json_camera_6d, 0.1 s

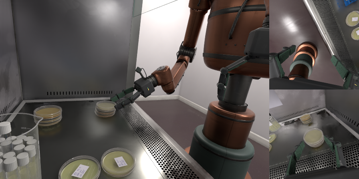R -84 61 688, -85 50 -15, -33 -29 90, 85. L 303 42 379, -10 96 27, -92 -19 35, 138. Camera 1084, 10 -96 -27
{"right": {"position": [-0.084, 0.061, 0.688], "rotation": [-0.412, -0.816, -0.407, -0.325, -0.286, 0.901], "gripper": 0.085}, "left": {"position": [0.303, 0.042, 0.379], "rotation": [-0.386, 0.212, -0.898, -0.917, -0.195, 0.348], "gripper": 0.138}}

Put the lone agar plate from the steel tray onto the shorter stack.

{"right": {"position": [-0.069, 0.031, 0.684], "rotation": [-0.411, -0.816, -0.406, -0.325, -0.285, 0.902], "gripper": 0.085}, "left": {"position": [0.303, 0.042, 0.379], "rotation": [-0.386, 0.212, -0.898, -0.917, -0.195, 0.348], "gripper": 0.138}}
